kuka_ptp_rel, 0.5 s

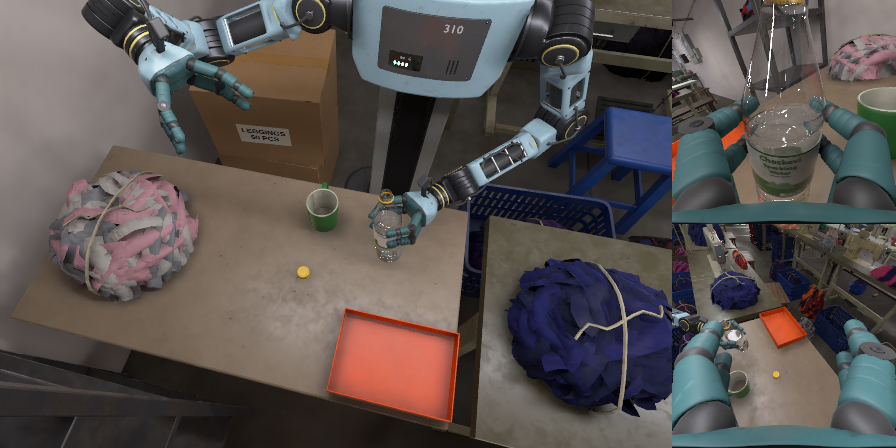R joints 9 62 34 111 -60 85 -128, 426 -314 450, 47 80 -37, 88 -47 10, 112, tips 19 -66 131, 19 66 131, -19 66 131, -19 -66 131. L joints -14 29 -40 118 38 2 50, 401 -19 134, 71 -71 0, -69 -68 -25, 48, tips 19 32 130, 19 -32 131, -19 -32 131, -19 32 131. Torso joints 692. Camera 786 -20 914, -43 -12 -90, -23 97 -2

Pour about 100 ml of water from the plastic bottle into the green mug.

R: PTP_REL {A1 -0.02, A2 -0.01, A3 0.07, A4 0.15, A5 -0.01, A6 -0.02, A7 0.11}
L: PTP_REL {A1 2.86, A2 -13.94, A3 -0.28, A4 -9.22, A5 -13.77, A6 -1.86, A7 -13.44}
L: GRIP(32.9)
